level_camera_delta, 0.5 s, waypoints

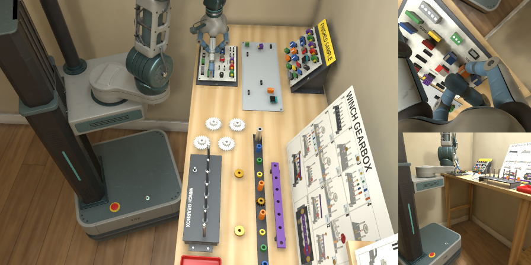R 47 877 1048, 0 100 0, 7 0 100, 84, tips 0 -126 136, 15 0 156, 0 -23 110, -14 0 156. Base. Camera 1725, -1 81 59, 100 1 0

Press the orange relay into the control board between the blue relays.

R500514500500500500501t500500500i486500493m500500500r514500493 B500500500
